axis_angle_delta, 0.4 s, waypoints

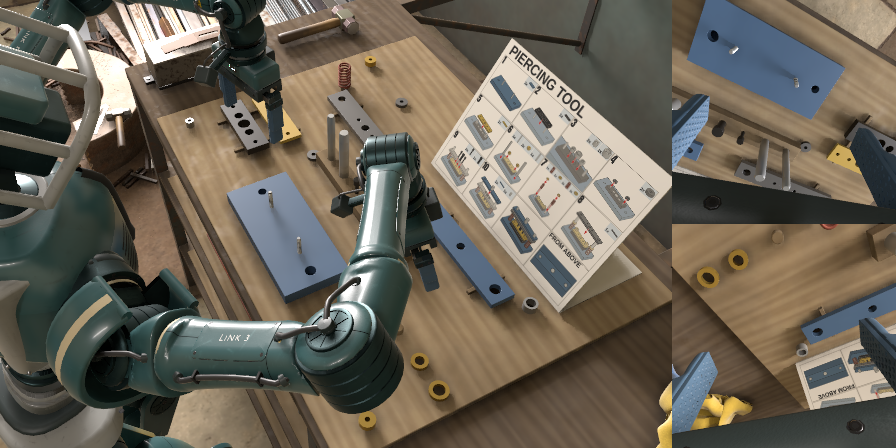R 459 -318 243, 23 -13 -96, 50 87 0, 110. L 416 18 313, 0 0 -100, 0 100 0, 109. Base. Camera -61 -720 1065, 43 48 -76, 74 -67 -1

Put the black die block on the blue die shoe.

right position: 0.0 0.0 0.0
left position: 5.3 9.5 -7.4; rotation: 0.00 0.00 1.00 23.0; gripper: 6.4
base: 0.0 0.0 0.0
